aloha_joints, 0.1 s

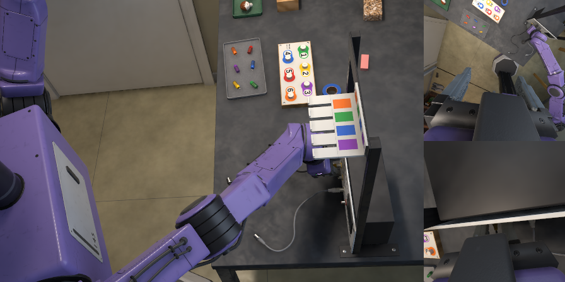R joints 86 -18 33 32 -48 -47 87, 673 43 53, 42 5 -91, -35 -91 -21, 28. L joints 155 14 22 42 87 157 116, 504 301 639, 0 0 -100, 0 -100 0, 94. Torso joints 756. Camera 361 -500 1155, 4 56 -83, 93 -33 -18
[2.700, 0.252, 0.388, 0.732, 1.524, 2.749, 2.017, 1.00, 1.503, -0.323, 0.569, 0.561, -0.832, -0.823, 1.525, 0.30, 0.756]

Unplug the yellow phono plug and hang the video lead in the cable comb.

[2.700, 0.252, 0.388, 0.733, 1.524, 2.749, 2.017, 1.00, 1.506, -0.322, 0.570, 0.562, -0.831, -0.824, 1.525, 0.00, 0.756]
